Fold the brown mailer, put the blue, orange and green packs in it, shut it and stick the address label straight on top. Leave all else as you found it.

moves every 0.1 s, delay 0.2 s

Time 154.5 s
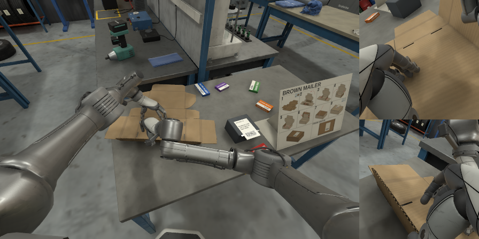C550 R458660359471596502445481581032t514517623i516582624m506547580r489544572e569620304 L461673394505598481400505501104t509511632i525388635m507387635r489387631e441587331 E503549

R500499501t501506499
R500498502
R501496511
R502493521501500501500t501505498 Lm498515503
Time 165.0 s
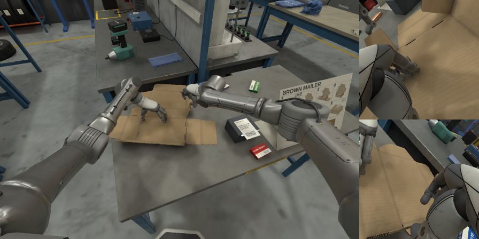C550 R509656414491599514433484572020t516529620i516582624m507547580r489544572e584588322 L462673395504600496400504500104t509509632i525388635m506385635r489387631e426612316 E503549

R469509503501507500500t498491502
R472515502501505500500t498491501 Lm502510502
R475520502
R480524501t499497500 Lm502511502
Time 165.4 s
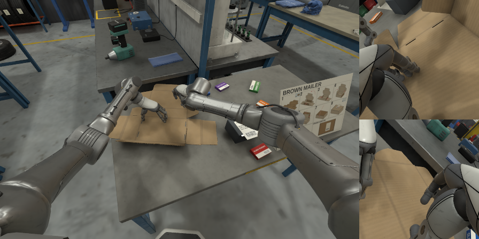C550 R496659415492599515441483579024t515524622i516582624m507547580r489544572e572594321 L462673395504600496400504500104t509509633i525388635m506385635r489387631e426612315 E503549

R484528501
R490522500 Lm502511502
R495511500 Lm502512502
hold
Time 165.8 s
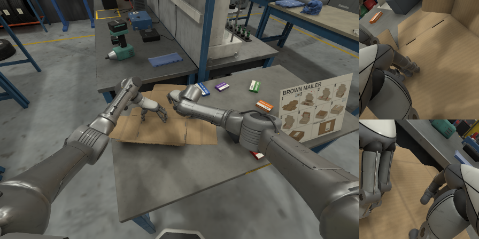C550 R488669415493599516441483579028t515520622i516582624m507547580r489544572e558599320 L462673395504600496400504500104t509509632i525388635m507385635r489387631e426612315 E503549

Lm502513502
hold
hold
Lm501513503
R500500499 Lm501514503
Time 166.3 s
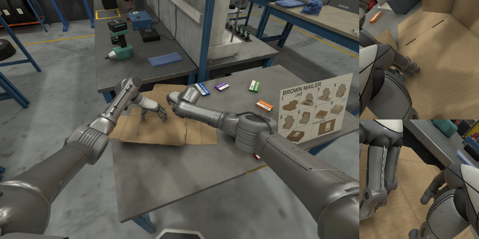C550 R488670416493598516442483579028t515520622i516582624m507547580r489544572e555600319 L462673395504600496400504500104t509510632i525388635m507385635r489387631e426612315 E503549

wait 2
R507480497e521490505 Lm502515502
R516463494500499500500
R533463494500495500500
R544478494499492501500 Lm501516502
R553487496499490501500
